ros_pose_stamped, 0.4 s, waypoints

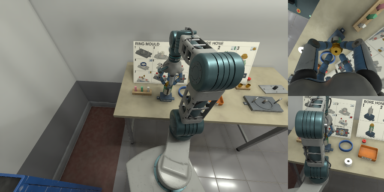R 476 -154 156, 0 0 -100, 92 -38 0, 39, tips 0 -29 158, 30 0 158, 0 29 157, -29 0 157. Camera 14 141 653, 62 -18 -77, -28 -96 0
pose: {position: {x: 0.4756, y: -0.1543, z: 0.1563}, orientation: {x: -0.832, y: -0.555, z: 0.000, w: 0.000}}
gripper: {position: 0.0391}
thumb: {thumb_x: 0.0000, thumb_y: -0.0294, thumb_z: 0.1577}
index: {index_x: 0.0300, index_y: 0.0000, index_z: 0.1578}
middle: {middle_x: 0.0000, middle_y: 0.0288, middle_z: 0.1570}
ring: {ring_x: -0.0289, ring_y: 0.0000, ring_z: 0.1570}

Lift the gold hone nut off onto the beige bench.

pose: {position: {x: 0.4757, y: -0.1542, z: 0.1561}, orientation: {x: -0.995, y: -0.098, z: 0.000, w: 0.001}}
thumb: {thumb_x: 0.0000, thumb_y: -0.0293, thumb_z: 0.1577}
index: {index_x: 0.0299, index_y: 0.0000, index_z: 0.1579}
middle: {middle_x: 0.0000, middle_y: 0.0291, middle_z: 0.1572}
ring: {ring_x: -0.0290, ring_y: 0.0000, ring_z: 0.1570}
